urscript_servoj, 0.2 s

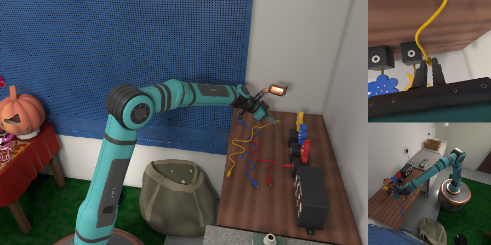R joints -27 20 92 -56 37 77, 932 311 96, 77 -16 -62, 21 98 1, 12. Base. Camera 287 -709 873, 18 81 -56, 97 -23 -3
servoj([-0.4713, 0.3555, 1.6004, -0.9806, 0.6398, 1.3415])
rq_move(228)
set_base([0.000, 0.000, 0.0000])

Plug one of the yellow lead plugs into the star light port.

servoj([-0.4643, 0.3704, 1.5909, -1.0110, 0.7860, 1.4760])
rq_move(255)
